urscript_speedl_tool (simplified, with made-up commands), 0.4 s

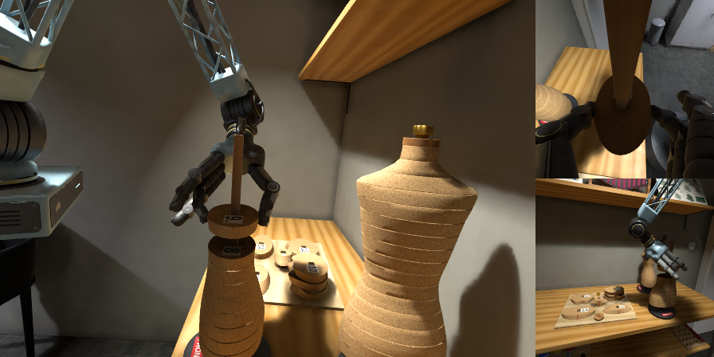R -54 159 510, 3 70 -71, -100 -1 -5, 82, tips 0 -57 176, 30 95 176, 0 48 178, -30 102 174. Camera 449, 1 17 98, 100 -7 0

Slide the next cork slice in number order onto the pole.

speedl(in_tool([-0.049, 0.000, 0.049, 0.00, 0.00, 0.00]), a=5)
rq_move(140)
set_thumb([0.000, -0.069, 0.008])
set_index([0.000, 0.000, 0.000])
set_middle([0.000, 0.096, 0.022])
set_ring([0.000, -0.015, 0.009])
